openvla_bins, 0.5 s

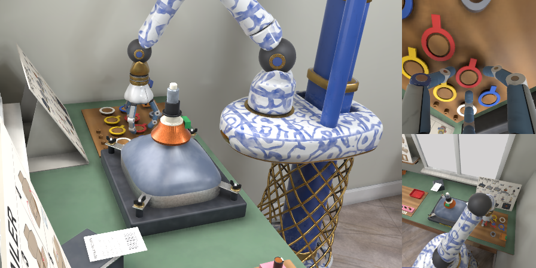R -206 -30 1526, -7 89 45, 69 37 -62, 60, tips 0 -38 147, 33 19 146, -33 19 147. Base. Camera 711, 8 -89 -46

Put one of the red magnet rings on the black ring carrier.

128 132 130 128 128 128 62 128 131 128 124 126 128 130 128 128 128 128 128
